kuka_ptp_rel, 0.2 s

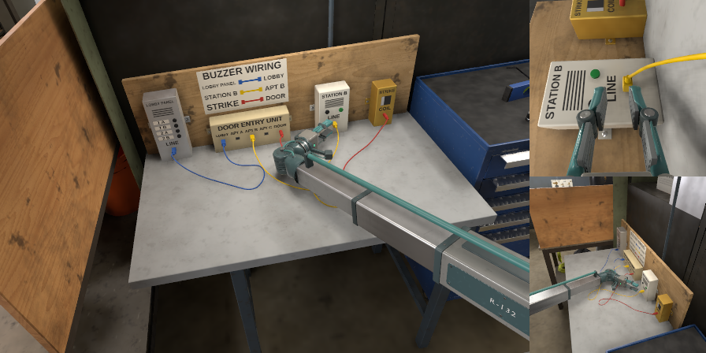R joints -26 80 217 217 -92 -78 10, 983 204 64, 61 -79 0, 0 0 -100, 26. Torso joints 574. Base. Camera -100 530 824, 76 -6 -65, -16 -98 -9

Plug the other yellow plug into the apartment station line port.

PTP_REL {A1 -1.29, A2 2.34, A3 -11.3, A4 -11.3, A5 0.60, A6 -1.22, A7 -2.41}
